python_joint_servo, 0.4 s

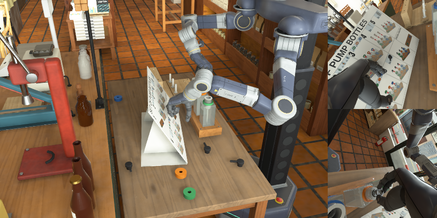R joints 29 81 -86 98 111 -65 -73, 384 33 196, 20 20 -96, -64 77 3, 11, tips 15 34 123, 24 61 125, 6 59 125, -10 42 56, -22 41 51. L joints 55 60 -68 86 75 -75 -30, 536 218 144, 0 -1 -100, -64 77 0, 57, tips 15 -11 124, 24 -83 126, 7 -83 126, -10 -40 66, -21 -39 60. Torso joints 599. Base. Camera 820 1298 861, -17 -84 -52, -98 21 -2
right.servo_j([0.507, 1.421, -1.493, 1.706, 1.942, -1.135, -1.265])
right.gripper.move(0.011)
right.move_thumb(0.015, 0.034, 0.123)
right.move_index(0.024, 0.061, 0.125)
right.move_middle(0.006, 0.059, 0.125)
right.move_ring(-0.010, 0.042, 0.056)
right.move_little(-0.022, 0.041, 0.051)
left.servo_j([0.955, 1.043, -1.179, 1.505, 1.311, -1.305, -0.516])
left.gripper.move(0.057)
left.move_thumb(0.015, -0.011, 0.124)
left.move_index(0.024, -0.083, 0.126)
left.move_middle(0.007, -0.083, 0.126)
left.move_ring(-0.010, -0.040, 0.066)
left.move_little(-0.021, -0.039, 0.060)
torso.move(0.599)
base.move(0.000, 0.000, 0.000)

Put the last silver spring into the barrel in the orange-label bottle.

right.servo_j([0.512, 1.412, -1.516, 1.705, 1.936, -1.117, -1.280])
right.gripper.move(0.000)
right.move_thumb(0.016, 0.043, 0.121)
right.move_index(0.022, 0.057, 0.124)
right.move_middle(0.006, 0.056, 0.123)
right.move_ring(-0.010, 0.043, 0.056)
right.move_little(-0.021, 0.041, 0.052)
left.gripper.move(0.058)
left.move_thumb(0.015, -0.010, 0.124)
left.move_little(-0.022, -0.040, 0.059)
